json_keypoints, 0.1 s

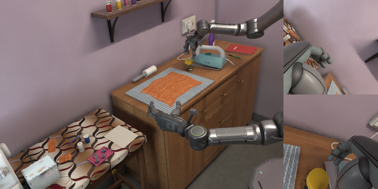R 565 -673 121, 5 2 -100, 34 -94 -1, 80, tips 18 7 147, 28 106 149, 8 103 149, -12 48 75, -26 47 68. L 780 29 192, 0 -100 0, -100 0 0, 100, tips 17 4 148, 28 -115 149, 8 -114 149, -12 -48 79, -25 -47 71. Camera 794 963 831, 8 -85 -52, -99 -2 -11
{"right": {"points": [559.1, -675.5, 240.5, 548.2, -625.6, 121.0, 582.0, -719.6, 120.4], "thumb": [18.2, 6.8, 147.5], "index": [28.1, 105.5, 148.7], "middle": [7.6, 103.5, 148.9], "ring": [-11.9, 47.9, 75.0], "little": [-25.7, 46.5, 67.7]}, "left": {"points": [779.6, 149.4, 192.1, 719.5, 29.3, 192.0, 839.7, 29.4, 192.4], "thumb": [17.4, 3.6, 148.0], "index": [28.3, -114.5, 149.0], "middle": [7.5, -114.3, 148.7], "ring": [-11.6, -47.9, 78.7], "little": [-25.4, -46.6, 70.6]}}

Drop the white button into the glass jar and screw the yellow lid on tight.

{"right": {"points": [532.8, -667.7, 288.9, 521.3, -617.0, 169.6, 555.5, -711.8, 168.6], "thumb": [18.2, 6.1, 147.6], "index": [28.3, 105.3, 148.7], "middle": [7.5, 104.4, 148.9], "ring": [-11.9, 48.4, 77.1], "little": [-24.7, 46.5, 69.7]}, "left": {"points": [779.4, 149.2, 192.1, 719.4, 29.2, 192.0, 839.7, 29.3, 192.4], "thumb": [17.5, 3.7, 148.0], "index": [28.2, -114.9, 148.9], "middle": [7.6, -114.6, 148.7], "ring": [-11.6, -47.8, 78.8], "little": [-25.2, -46.6, 70.6]}}
